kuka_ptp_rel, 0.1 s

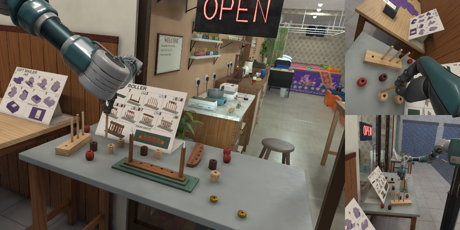R joints -49 38 50 110 88 -69 -59, 250 -454 204, 2 -1 -100, 84 54 1, 0, tips 15 37 124, 24 48 125, 6 55 125, -10 42 60, -21 40 54. Torso joints 884. Base. Camera -784 -303 504, 88 -38 -28, -37 -93 9

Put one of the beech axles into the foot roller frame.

PTP_REL {A1 -0.62, A2 -2.24, A3 2.37, A4 -1.29, A5 -1.53, A6 1.73, A7 2.82}
